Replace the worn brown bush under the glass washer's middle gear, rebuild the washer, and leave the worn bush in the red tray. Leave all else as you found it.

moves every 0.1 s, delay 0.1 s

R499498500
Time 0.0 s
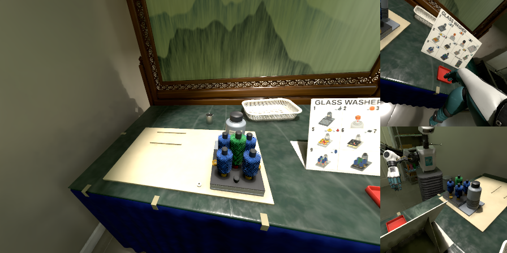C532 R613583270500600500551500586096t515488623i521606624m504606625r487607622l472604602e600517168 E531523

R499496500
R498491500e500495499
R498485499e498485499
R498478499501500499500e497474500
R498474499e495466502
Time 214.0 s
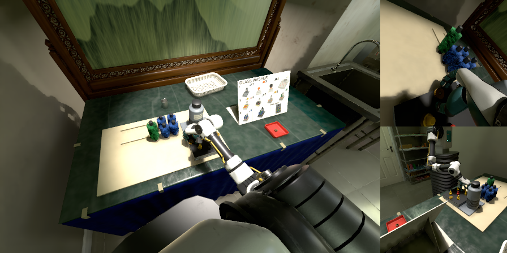C549 R500665368500600501413500549043t514518624i524576625m507577625r490540566l478539560e553623286 E468549

hold
R500500500
R500499500
hold
R499498499500497500500t500501500m500499500
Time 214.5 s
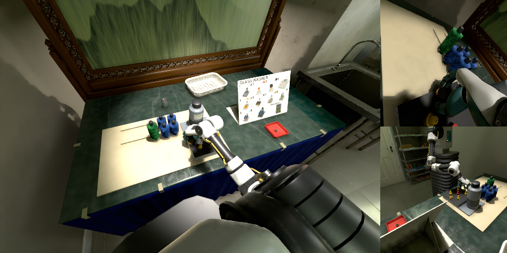C549 R500666367500600500413500549044t515517624i524576625m507577625r490540566l478539560e554624284 E468549

R499499499500483500500t500506499i500497499m500497499r500500499l500500499
R500499500500467500500t500501500i500499500m500499500r500499500
R500499501500457500500t500506499i500497500m500497499r500500499
R500498501500454500500t500499500i500501500m499500500r500500501l501500500
R499498500500453500500i500499500
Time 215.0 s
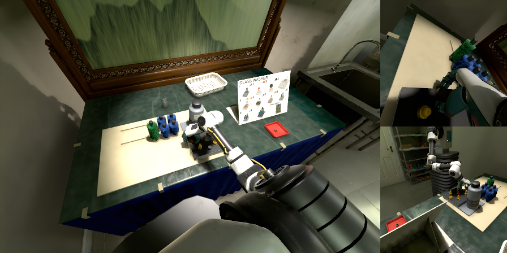C549 R500666367500600500400500509037t515522624i524574625m507574625r490540566l478539559e553620292 E468549

R499497500500456500500t500497501m500501501
R498497499499470500500
hold
R500498498500497500500
hold
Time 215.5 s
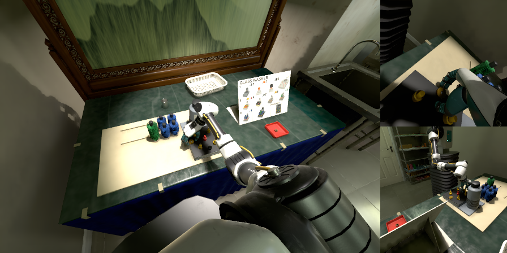C549 R500666367500600500408500460040t515519624i524574625m506575626r490540567l479539559e543616304 E469549

hold
R500499499t500513500i500489500m500487500
hold
R500499499t500506500i500495500m500494499r500500499
Rt501508498i499497499m500497498
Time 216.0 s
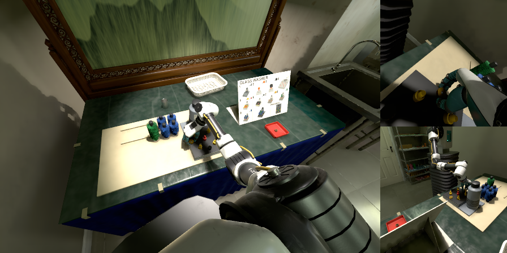C549 R500666367500600500408500460022t515528625i524566626m506565626r490540567l479539559e543616304 E468549

Rt502518494i498492497m499493496r500500497l500500498
R500498499500502500500t503527490i498486496m499487495r500500497
R500498499500511500500t503526490i498486496r500500497l501500497
R500498499500521500500i498485495m500488495r500500497
R500498498500528500500t503526490m500488495r500500497l501501497
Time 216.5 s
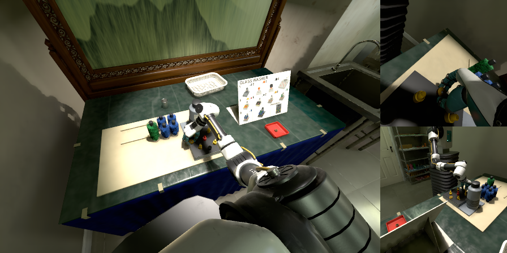C549 R500666367500600500405500468018t515531624i524565625m506564625r490540563l479539557e545616303 E468549

R500498498500529500500r500500497
R499498498500529500500r500500497l500500498
R499498499500529500500r500500497l500500498
R499498499501529500500
R499498499501529500500
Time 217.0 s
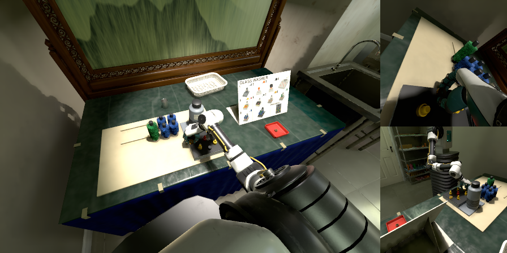C549 R500666367500600499401500515018t514531624i524565625m506563625r491540559l479539553e553620294 E468549

R499498499501529500500t504526490r499501499l500501499
R499498499500529500500
R499498499500530500500
R499498499500530500500r500501499l500501499
R499498499500529500500
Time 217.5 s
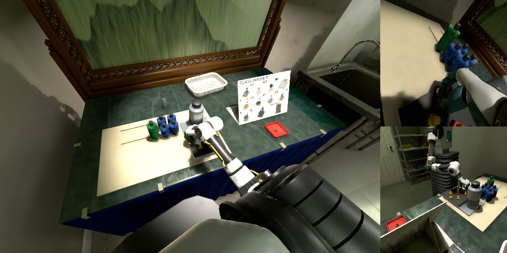C549 R500666367500600500420500560018t514531624i524565625m506563625r490541557l479541552e553624283 E468549

R498497499500528500500
R498498500500522499500r500502499
R498498500501515499500
R499498499500496500500
hold
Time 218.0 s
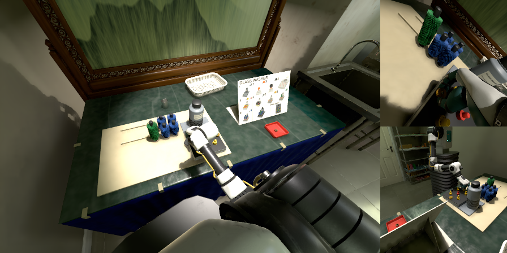C549 R500666367500600500446500584018t513531624i524564625m506563625r490543556l478541551e546628275 E468549

R500498500
hold
hold
R498498499501507500500m499490496
R497497499501515499500
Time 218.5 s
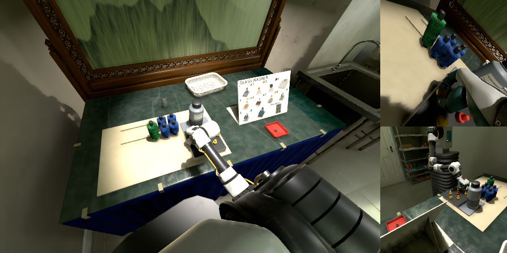C549 R500666367499600500440500580018t515531624i524564625m506563625r490543556l478541551e548627276 E468549

R497497499501520499500
R498497500500522500500
R498497500500522500500t507527490m500489496
R498497500500520500500
R498497500500513500500
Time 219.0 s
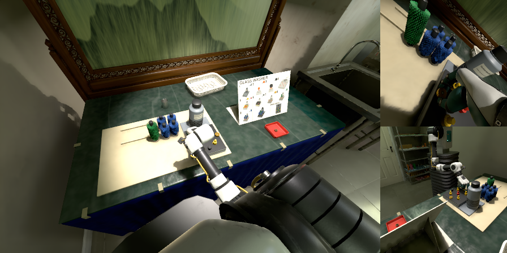C549 R500666367500600500468500595018t512531624i524564625m505564625r490543556l478541551e539630272 E468549

hold
R499497501500502500500
Rt510527489i498487496m500488495
hold
Rt505514496i499493498m500494498
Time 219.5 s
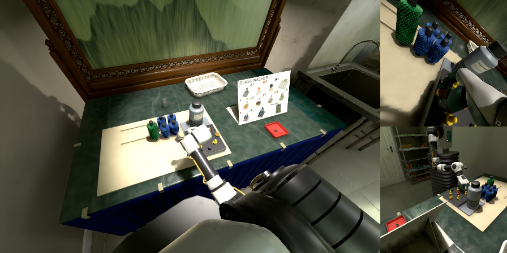C549 R500666367500600500476500597018t512531624i524564625m506564625r490543556l478541551e536630271 E468549

Rt499500500i500500499m499500500
Rt500498500i500502500m500502500
Rt500497500i500505500m500505500
Rt502490500i500511501m500511500r500499502l500499501
Rt503488500i500510501m500511500r500500504l501497503
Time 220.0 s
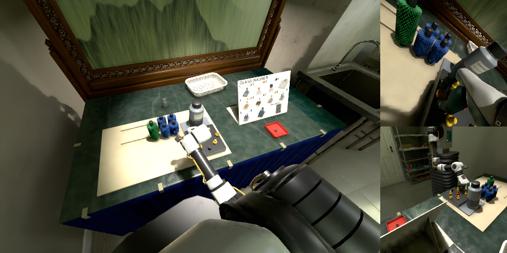C549 R500666367500600500476500597026t511526624i524567625m506567625r490543556l478541551e536630271 E468549

R499495499t503491500r500499503l501498505
R499489499t502497500r500498506l500499503
R495479503m501500500l500500502
R488471510t501501500r500500503l501499502
R479465518i500501500r500500502l501500502
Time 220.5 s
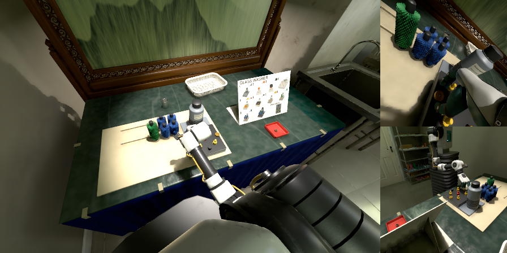C549 R499661368500600500476500597045t514516624i524575626m506577625r490540563l478539556e535630272 E468549

R471464525r500500502
R466467530500500499500l500500502
R463469532
R463474532r500500501
R465483531l500501501
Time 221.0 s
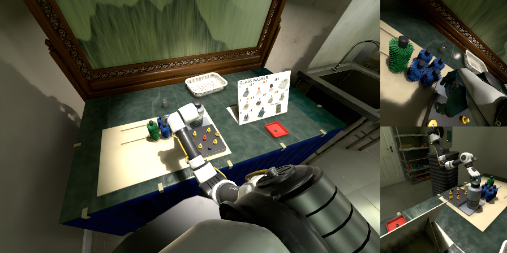C549 R485645381500600500477500597044t515517624i524576626m506576625r490540565l479538559e519625286 E468549

R469492527
R477497520
R486499511
R494499504
hold
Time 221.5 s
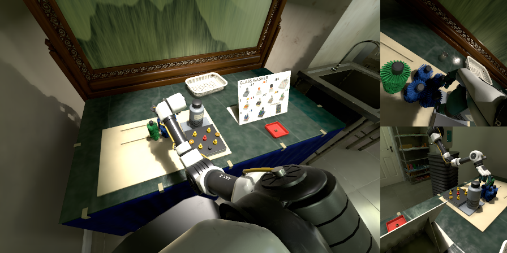C549 R473643391500600499476501597044t515517624i524576626m506576625r490541566l479539559e508617297 E468549

hold
R500504498t500506500i500493500m500494500
R500510498t500512500i500487500m500488500
R500515498t500512500i500487500m500488500
R500514499t500511500i500488500m500487500
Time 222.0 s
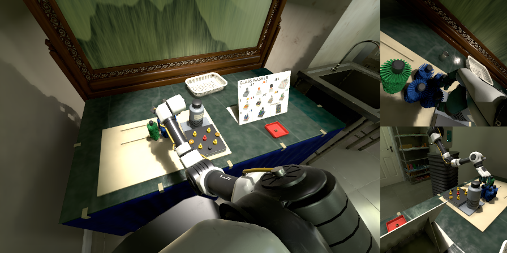C549 R473646392500600500476500597028t515525625i524567626m507568626r490541566l479539559e508617297 E468549

R500509499t500509500m500494500
Rt500501500
Rt501506497i499496498m500497498r500500499l500500499
Rt502515494i498493496m499493496r500500497l500500497
Rt502522492i498491496m499491495l501500497
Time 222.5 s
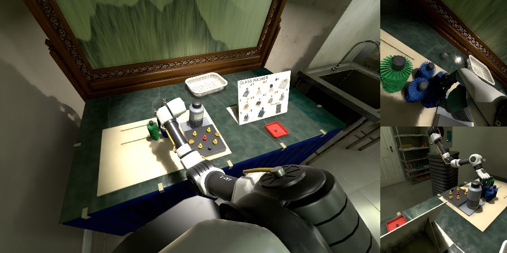C549 R473649392500600500477500597015t515530624i524559626m507561625r490541566l479539559e508618296 E468549

Rt501514496i499494498m499494498r500500497
Rr500500497l501501498
R500495498m500494498l500500498
R500488498r500500497l500500498
R499476499501501500500r500500497l500500498
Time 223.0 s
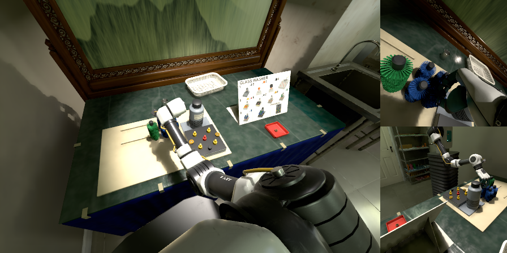C549 R474649391500600500477500597014t515531624i524559625m506561625r490540561l479540555e508618296 E468549

R499461500501503501500
R503452497500505500500r500501497l500501498
R511449494500508500500t501515496i498492498m500493497l500501498
R524459488500510500500t501517494i498491497m500492496
R540476483500511500500t502519494i498490497m500491496r499501499l500501499
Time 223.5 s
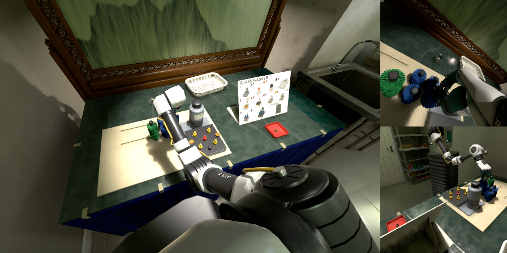C549 R476630390500600501484499599014t515531624i524559625m506561625r491541557l479541552e506615298 E468549

R551491478499511500500
R556497476499511500500r499501499
R556498476500511500500r500501499
R555499476500511499500
R555499477500511499500
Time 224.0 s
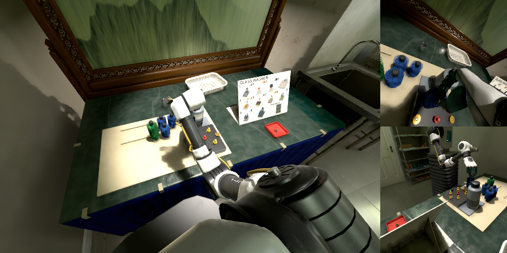C549 R500627380499600501503499600013t515531624i524559626m507561625r490542556l478542551e522622294 E468549

R555499477499511500500
R554498478499509500500
R550498479
R541498482500502499500
R532498485
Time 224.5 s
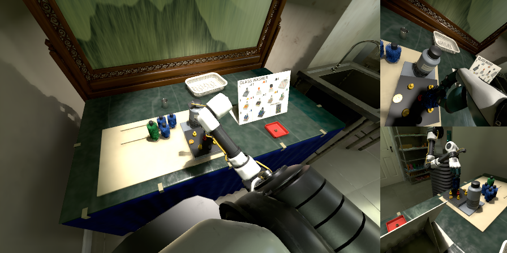C549 R526627370500600501516500599013t515531624i524559626m507561625r490543556l478542551e558620289 E469549

R521500489
R514504493
R507506496
R502504498
hold
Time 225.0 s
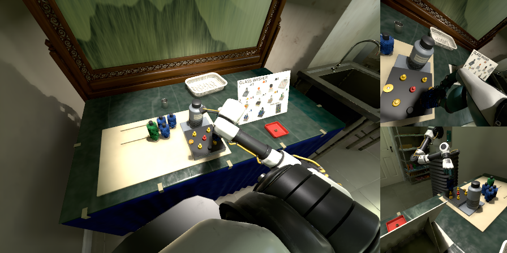C549 R534629366500600500517499599013t515531624i524559626m507561625r490543556l478542551e586603287 E468549

hold
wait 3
R498499500
R497499501
hold
hold
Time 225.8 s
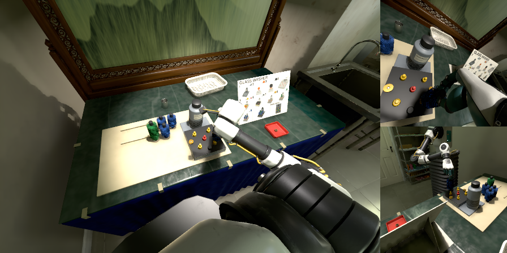C549 R534629366500600500517500599013t515531624i524559626m507561625r490543556l478542551e586604287 E468549

hold
R497499500
R496501500
R496504500
R497506500500500500500
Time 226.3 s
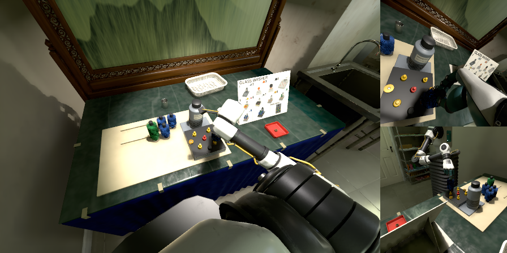C549 R534629367500600500517500599013t515531624i524559626m507561625r490543556l478542551e584606287 E468549

R498506500
R499506500
hold
hold
R498499499
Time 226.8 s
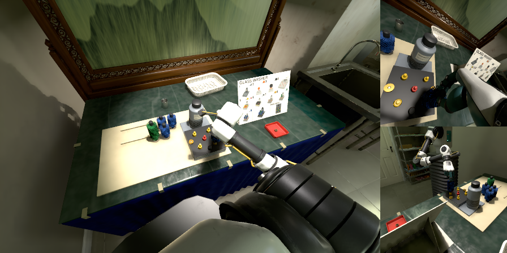C549 R534633367500600500517500599013t515531624i524559626m507561625r490543556l478542551e581609285 E468549

hold
hold
R500502499501500501500t503525490i497487494m499487494
R500506498501500502500t503527489i497486494
R500510498t503529488i497484494m499485493
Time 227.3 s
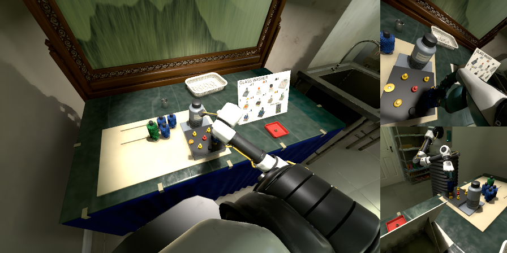C549 R534634366499600501517499599013t515532624i524559625m506560625r490543556l478542551e582609284 E468549

R499511499
R499511500
R500514500
R501515500
hold
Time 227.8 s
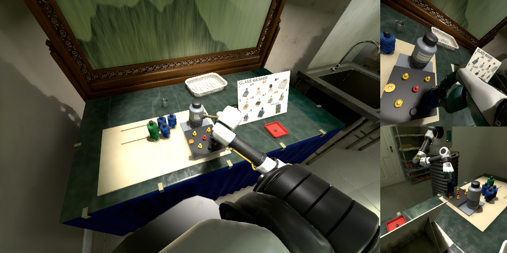C549 R534636368498600503517497599012t515532624i524558625m506560625r490543556l478542551e582609283 E469549

R501509499
R501505499
R500502499
R500500499
R499500499
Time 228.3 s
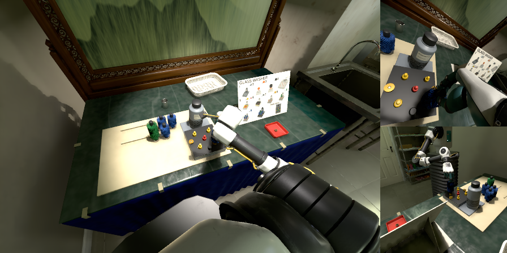C549 R534635367498600502517498599012t515532624i524558625m506560625r490543556l478542551e583608283 E468549

R499500499
hold
hold
R498499500500500500500
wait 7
Rt503521493i497489496m499489496
R499500499500499500500t501506498i499497499m500497499
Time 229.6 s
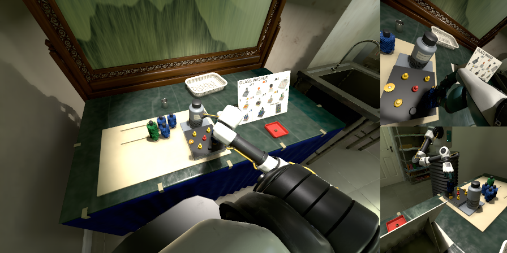C549 R534635366498600502517499599012t515532624i524558625m506560625r490543556l478542551e583608283 E468549

Rt500499500i500501500m500501500
Rt500497500i500503500m500504500
Rt500496500i500506500m500506500r500500501
R499498500t500485500i500519499m500517500r500497503l501498503
R498492500t500488500i500517499m500513500r500498506l500498505
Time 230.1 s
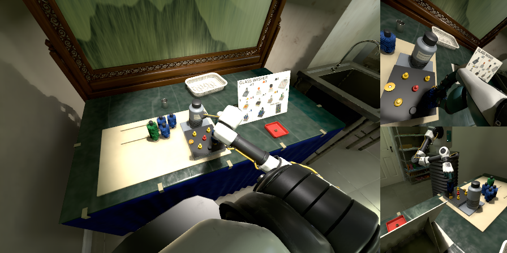C549 R534635366498600502516499599020t515528624i524562626m506564625r490543556l478542551e584607283 E468549

R496485501t500492500i500510500m500508500r500499504l500499504
R488479503500496499500r500500503l500500502
R479479505500491499500r500500502l500500502
R469487507500485499500i499499500r500500502
R464496509500483500500r500500502
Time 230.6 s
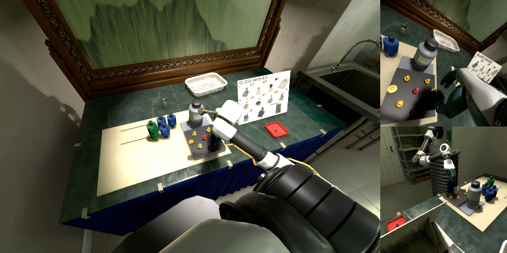C549 R530629367498600501511499599045t515517624i524577626m506577625r490540562l478540556e581608287 E468549

R461503510500481500500r500500502l501500502
R460505509500481499500r500500502
R460507509500481499500r500500502
R461507509500481499500l500500501
R462508509500481500500
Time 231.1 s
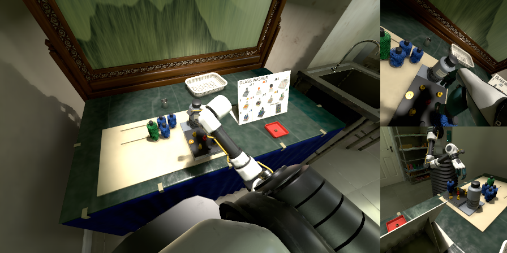C549 R513630372499600500481499598045t515517624i523576625m506577625r490540565l479539559e556621289 E468549

R462508509500480500500
R462507509500481500500
R460507509501482500500
R456508510501487500500
R451510511500492500500
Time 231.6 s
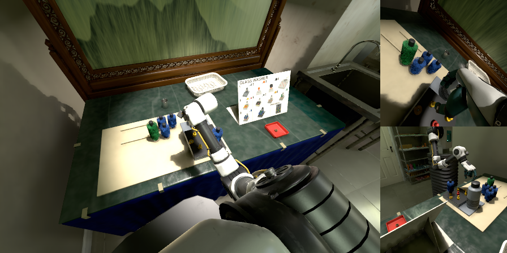C549 R495634377500600500451500587045t515517624i523576625m506577625r490540566l478539559e537623293 E468549

R446511513500497500500
R444511513
R447511512
R453509511
R464507508
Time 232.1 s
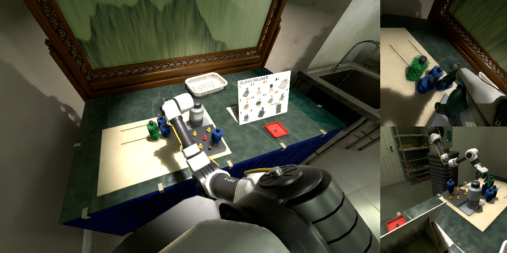C549 R471640383500600499445501583045t515517624i523576625m506577625r490540566l478539559e511619295 E468549

R476504505
R488501502
R495499500
hold
hold
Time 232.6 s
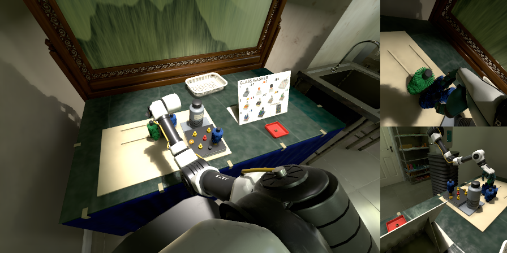C549 R460643386500600500445500583045t515517624i523576625m506577625r490540566l478539559e503615296 E468549

hold
hold
hold
R501498498
R502498498
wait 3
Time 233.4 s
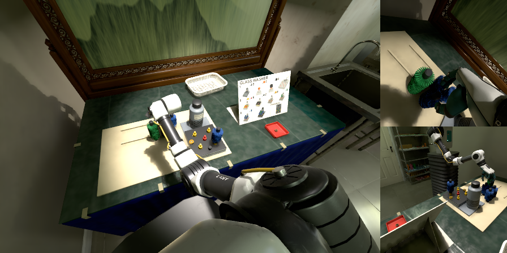C549 R460643386500600500445500584045t515517624i523576625m506577625r490540566l478539559e503616296 E468549

R500504498t500506500i500494500m500494500
R500510498t500512500i500488500m500488500
R500516498i500488500m500488500
R500514498t500510500i500487500m500488500
R500509498t500509500i500494500m500495500
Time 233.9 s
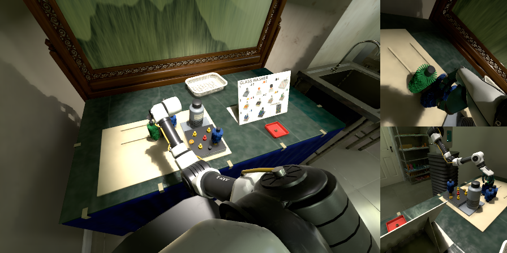C549 R460648386500600500445500584022t515527624i523565626m506565625r490540566l478539559e504616295 E468549

Ri500495500m500495500
Rt501502499i500497499m500498499
Rt501509497i499492497m500493497r500500498l501500498
Rt502517494i498489496m500490495r500500497
Rt502520493l501500497
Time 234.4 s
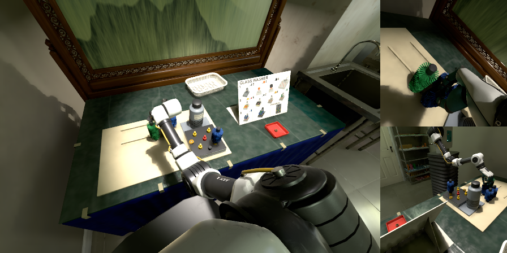C549 R460649386500600500445500584015t515530624i524560625m506560625r490540565l479539558e504617295 E468549

Rt502521493i498489496m499490496r500500497
R500496498r500500497l500500498
R500489498l500500498
R499476499r500500497l500500498
R499461500501502500500
R504451500501505500500r500501497l500501498
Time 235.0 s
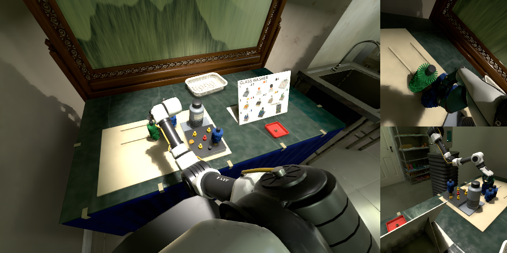C549 R460646386500600500445500584014t515531624i524559625m506560625r490540560l479540555e504617295 E468549

R512449499500509500500
R527458500500511500500
R544476501500512500500r499501498l500501498
R556492501499512499500
R560498501499512500500
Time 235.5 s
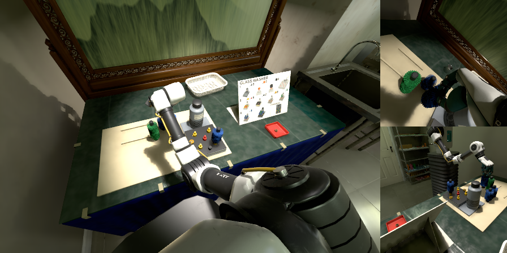C549 R470627386499600501457499590014t515531624i524559625m506560625r490541557l478541552e506615299 E468549

R560498502500512500500t503520493r500502499
R559498502500512500500
R559498501500512499500
R558498501500512499500
R557498501500509500500
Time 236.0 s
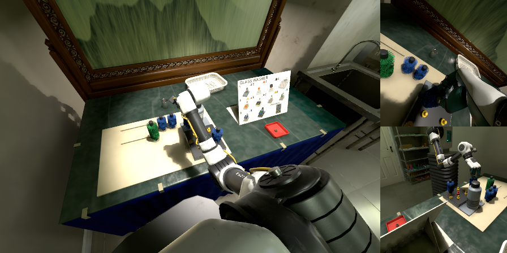C549 R498627387500600500476500597013t515531624i524560625m506560625r490543556l478541551e531619300 E468549

R553497501500506500500
R546497501
R535498500
R525501500
R516504500
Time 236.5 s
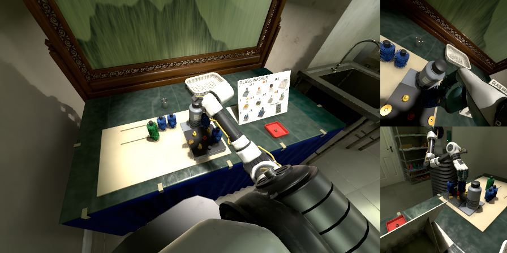C549 R522627388500600500485500599013t515531624i524560625m506560625r490543556l478541551e561613300 E468549

R509505500
R504503499
hold
hold
hold
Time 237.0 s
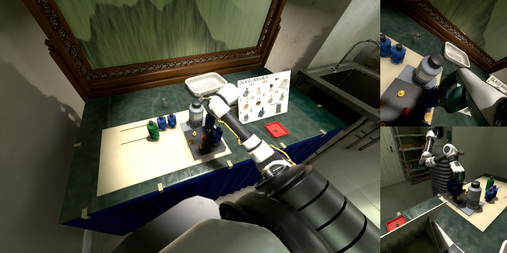C549 R527629388500600500485500599013t515531624i524560625m506560625r490543556l478541551e569609299 E468549

hold
R499498500
hold
R498498500
hold
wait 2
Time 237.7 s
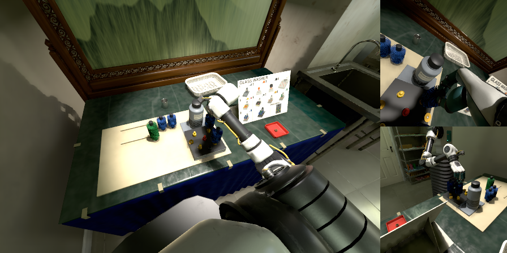C549 R527629388500600500485500599013t515531624i524560625m506560625r490543556l478541551e568610299 E468549

R500500498
R500502498
R500504498
R499506499
R499506499
R499506499
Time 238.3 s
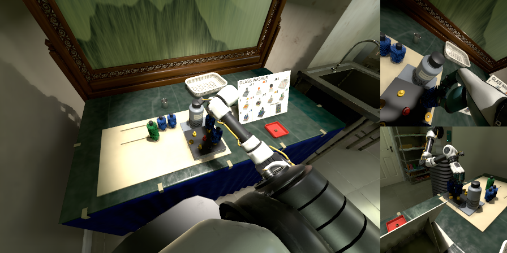C549 R527631388500600500485500599013t515531624i524560625m506560625r490543556l478541551e569610298 E468549

R499503499
hold
hold
hold
R499502499t502527489i497484494m500488494
R499506500499500500500t503529488m500487494
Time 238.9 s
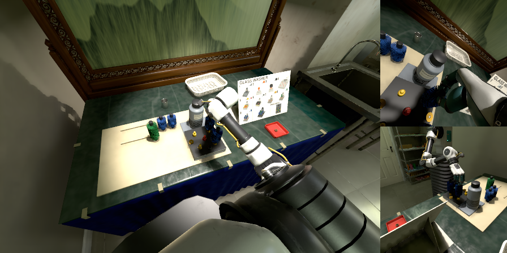C549 R527633388500600500485500599013t515531624i524560625m506560625r490543556l478541551e568611298 E468549

R499510500t503530488i496483494m500486494
R499510500
R499512499
R500515498
R501516498t504529488i498483493m498485493
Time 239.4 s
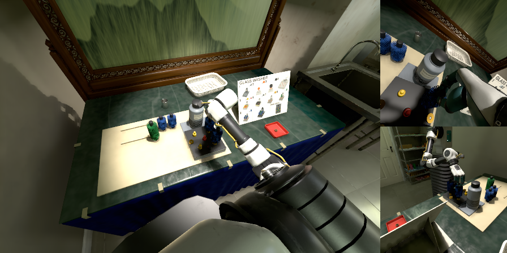C549 R526635389500600501485499599013t514531624i523559626m507560625r490543556l478541551e567612298 E468549

hold
R501511499
R500506499
R500503498
R499500498
